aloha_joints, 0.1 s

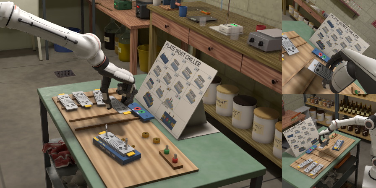R joints 26 13 103 7 33 -31, 651 -230 118, 0 1 -100, 97 -25 0, 45, tips 21 33 177, 34 99 178, 9 99 178, -14 61 80, -31 59 72. Torso joints 459. Base. Camera -363 -1322 806, 66 63 -40, 70 -72 3
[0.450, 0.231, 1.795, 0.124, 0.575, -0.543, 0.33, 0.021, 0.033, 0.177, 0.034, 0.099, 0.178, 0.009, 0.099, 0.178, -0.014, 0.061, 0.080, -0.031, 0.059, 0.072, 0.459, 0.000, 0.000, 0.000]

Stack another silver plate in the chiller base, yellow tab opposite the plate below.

[0.558, 0.205, 1.807, 0.230, 0.650, -0.795, 0.22, 0.025, 0.067, 0.168, 0.032, 0.082, 0.174, 0.008, 0.084, 0.173, -0.015, 0.061, 0.079, -0.030, 0.059, 0.073, 0.459, 0.000, 0.000, 0.000]
